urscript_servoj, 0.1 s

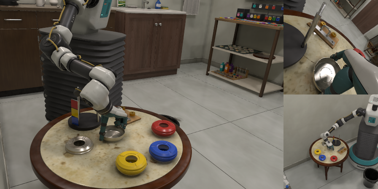R joints 24 51 68 88 -86 -94, 420 -488 526, 1 1 -100, 27 96 2, 96, tips 15 -12 123, 24 104 125, 7 107 125, -10 40 66, -22 39 60. Torso joints 138. Base. Camera 791 -1237 1030, -30 87 -38, 93 35 6
servoj([0.4179, 0.8913, 1.1951, 1.5446, -1.5011, -1.6463])
rq_move(0)
set_thumb([0.015, -0.012, 0.123])
set_index([0.024, 0.104, 0.125])
set_middle([0.007, 0.107, 0.125])
set_ring([-0.010, 0.040, 0.066])
set_little([-0.022, 0.039, 0.060])
set_torso([0.138])
set_base([0.000, 0.000, 0.0000])

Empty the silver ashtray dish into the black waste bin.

rq_move(35)
set_thumb([0.015, -0.004, 0.124])
set_index([0.024, 0.095, 0.125])
set_middle([0.007, 0.094, 0.125])
set_little([-0.021, 0.039, 0.060])
set_base([0.000, 0.000, -0.0004])
